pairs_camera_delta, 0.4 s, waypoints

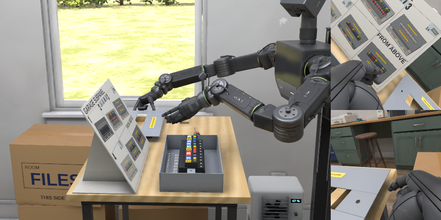R -100 7 2168, -4 85 -53, -100 0 7, 60, tips 13 -11 103, 13 88 104, 5 36 62, -9 34 56, -18 32 50. L 35 -6 1731, -54 12 83, 67 -53 52, 81, tips 12 11 103, 19 -100 99, 3 -89 105, -11 -96 100, -24 -87 86. Base. Camera 619, -1 -96 -27

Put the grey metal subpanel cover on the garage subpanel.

R: position x=+1 y=+0 z=+0 rotation rx=-0.1 ry=+0.0 rz=+0.0 grip=-1 thumb thumb_x=+1 thumb_y=+1 thumb_z=+0 index index_x=+0 index_y=+0 index_z=+0 middle middle_x=+0 middle_y=+0 middle_z=+0 little little_x=+0 little_y=+0 little_z=+0 | L: position x=-59 y=+16 z=+94 rotation rx=-4.0 ry=-5.1 rz=-4.3 thumb thumb_x=+0 thumb_y=+0 thumb_z=+0 index index_x=+0 index_y=+0 index_z=+0 middle middle_x=+0 middle_y=+0 middle_z=-1 ring ring_x=+0 ring_y=-1 ring_z=+0 little little_x=-1 little_y=-3 little_z=-2 | base forward=+0 left=+0 turn_left=+0.0
